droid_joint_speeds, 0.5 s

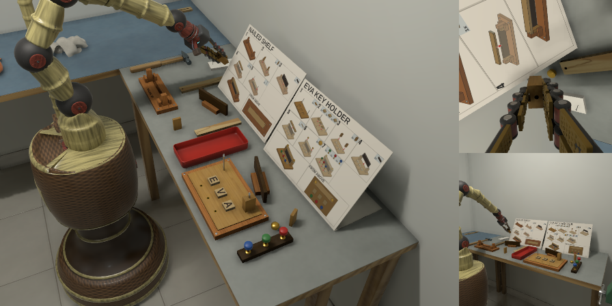R joints -7 -21 47 97 11 14 -72, 639 85 152, 67 12 -73, -71 39 -58, 21. Torso joints 99. Base. Camera 14 -1397 1073, 30 67 -68, 91 -42 0

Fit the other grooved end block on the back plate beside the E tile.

[0.46, -0.28, -0.04, 0.29, 0.04, 0.13, 0.08, 1.00, 0.000, 0.000, 0.000, 0.000]
